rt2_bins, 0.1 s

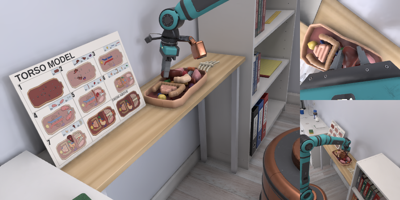R 708 -52 819, 21 9 -97, 41 -91 1, 42. Camera 411 1032 1292, 29 -83 -47, -96 -26 -13

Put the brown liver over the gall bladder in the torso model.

0 128 128 126 128 128 128 163
